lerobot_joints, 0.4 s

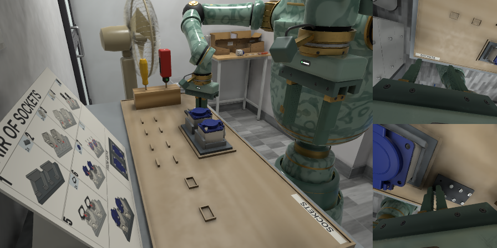R joints 103 33 -116 116 -120 80 -158, 409 -133 874, 0 0 -100, 62 -78 1, 8. L joints 104 72 -82 118 142 -125 91, 409 340 1051, 0 -1 -100, 1 -100 1, 62. Torso joints 307. Base. Camera 699 623 1236, -26 -86 -44, -95 30 -2
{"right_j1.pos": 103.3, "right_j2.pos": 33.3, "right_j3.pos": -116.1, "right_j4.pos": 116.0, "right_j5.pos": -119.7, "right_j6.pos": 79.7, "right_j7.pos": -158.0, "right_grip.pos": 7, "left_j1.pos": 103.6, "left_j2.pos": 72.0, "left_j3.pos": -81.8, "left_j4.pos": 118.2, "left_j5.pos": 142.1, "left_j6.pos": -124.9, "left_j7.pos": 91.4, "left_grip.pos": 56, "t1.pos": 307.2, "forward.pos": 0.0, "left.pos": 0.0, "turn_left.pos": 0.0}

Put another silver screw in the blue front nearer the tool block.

{"right_j1.pos": 104.0, "right_j2.pos": 33.5, "right_j3.pos": -115.9, "right_j4.pos": 116.5, "right_j5.pos": -119.3, "right_j6.pos": 80.2, "right_j7.pos": -158.2, "right_grip.pos": 0, "left_j1.pos": 103.6, "left_j2.pos": 72.0, "left_j3.pos": -81.8, "left_j4.pos": 118.2, "left_j5.pos": 142.1, "left_j6.pos": -124.9, "left_j7.pos": 91.4, "left_grip.pos": 56, "t1.pos": 307.2, "forward.pos": 0.0, "left.pos": 0.0, "turn_left.pos": 0.0}
